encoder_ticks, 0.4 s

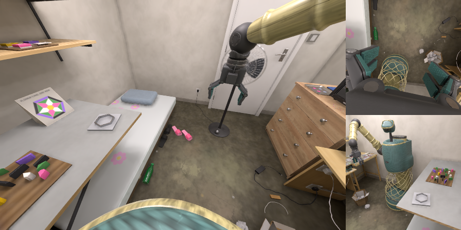R joints 151 15 44 105 -33 -66 51, 635 10 295, 0 0 -100, 0 -100 0, 112. Torso joints 491. Base. Head 24 39. Camera 126 35 571, 71 32 -63, 41 -91 0
3770,2215,2546,3244,1676,1299,2631,112,491,0,0,2048,2326,2494

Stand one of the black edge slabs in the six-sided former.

3770,2215,2547,3244,1676,1298,2631,112,491,-11,0,2046,2326,2494
